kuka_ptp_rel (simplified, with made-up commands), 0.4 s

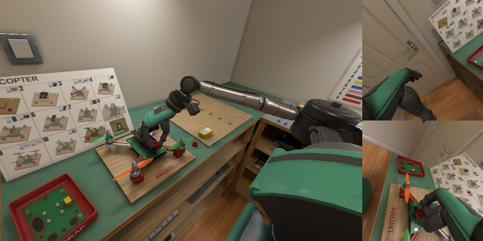R joints 96 89 -85 114 112 -63 -37, 436 -305 968, -1 -1 -100, 54 84 -2, 16, tips 15 31 124, 24 61 125, 7 62 125, -10 43 56, -22 42 51. L joints 52 75 -14 130 74 -94 42, 431 286 1086, 1 0 -100, -100 1 -1, 96, tips 15 12 123, 21 -106 124, 4 -106 125, -13 -107 122, -28 -104 102. Torso joints 230. Base. Head -46 26. Camera 127 -66 1303, 56 -64 -52, -71 -70 10

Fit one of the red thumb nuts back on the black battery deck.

R: PTP_REL {A1 -2.81, A2 3.93, A3 2.86, A4 15.00, A5 -34.87, A6 1.18, A7 61.45}
R: GRIP(0.4)
L: PTP_REL {A1 0.10, A2 -0.08, A3 -0.06, A4 0.02, A5 -0.04, A6 -0.09, A7 0.04}
